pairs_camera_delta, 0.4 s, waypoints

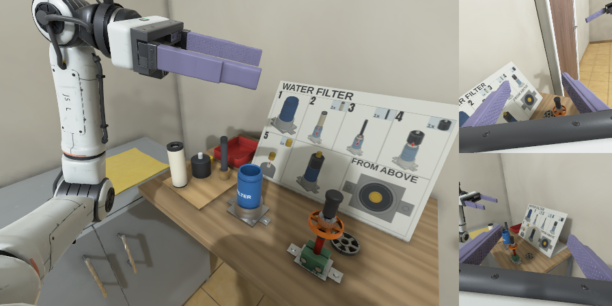R 392 44 -50, -22 -35 91, 96 8 27, 128. L 31 -122 295, 97 23 1, -13 58 -80, 101. Base. Head 35 30. Camera 394, 0 -87 -49

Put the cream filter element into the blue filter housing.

R: position x=+0 y=+0 z=+0 | L: position x=-64 y=-29 z=+61 rotation rx=-11.8 ry=-29.0 rz=-2.7 grip=-45 | base forward=+0 left=+0 turn_left=+0.0
